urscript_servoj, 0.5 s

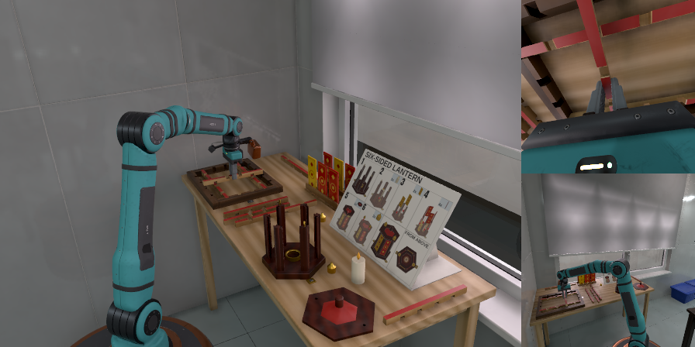R joints -31 13 97 1 71 40, 662 374 56, -3 1 -100, 15 99 0, 13. Base. Camera -173 -1218 833, 48 78 -40, 84 -54 -6
servoj([-0.5490, 0.2306, 1.6907, 0.0236, 1.2407, 0.6901])
rq_move(225)
set_base([0.000, 0.000, 0.0000])

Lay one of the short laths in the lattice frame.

servoj([-0.5489, 0.2395, 1.7156, 0.0089, 1.1865, 0.6941])
rq_move(255)
set_base([0.000, 0.000, 0.0001])
